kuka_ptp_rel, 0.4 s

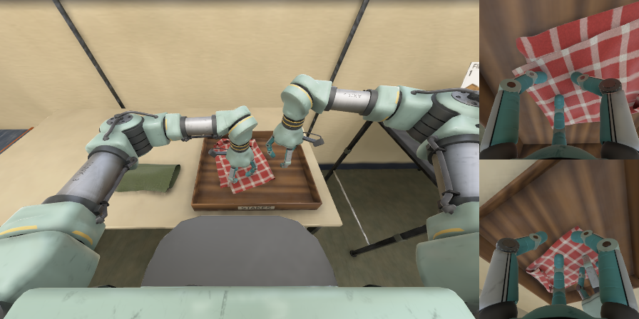R joints 94 35 -95 106 -121 105 96, 480 -153 90, 0 0 -100, -53 85 0, 44, tips 0 -30 147, 26 15 147, -26 15 147. L joints 80 14 -89 99 -135 110 78, 455 -1 25, 0 0 -100, 87 48 0, 44, tips 0 30 147, 26 -15 147, -26 -15 147. Torso joints 280. Base. Head 0 50. Camera 104 -1 531, 64 0 -77, 0 -100 0

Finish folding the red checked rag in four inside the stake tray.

L: PTP_REL {A1 0.50, A2 1.37, A3 -0.88, A4 -1.20, A5 1.39, A6 -1.82, A7 -6.43}
L: GRIP(44.4)
